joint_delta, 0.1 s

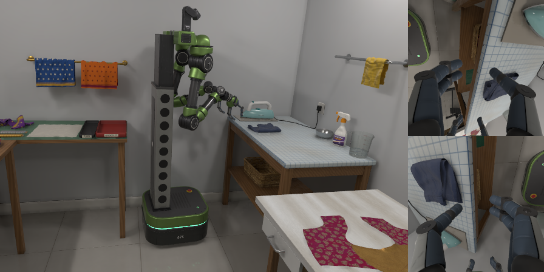R joints -35 -19 143 -34 -67 -149, 418 -95 956, 43 0 -90, -90 -1 -43, 49, tips 0 -34 146, 12 33 147, -12 32 147. L joints -26 -23 146 -24 -61 -153, 416 116 956, 43 -8 -90, 90 2 43, 49, tips 0 34 146, 12 -33 147, -12 -33 146. Torso joints 592. Base. Camera -484 -2144 1478, 29 91 -30, 96 -29 6

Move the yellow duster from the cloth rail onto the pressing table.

R501500501502501499499t500500500i500500500m500500500 L498500501498499501501t500500500i500500500m500500500 B500499500
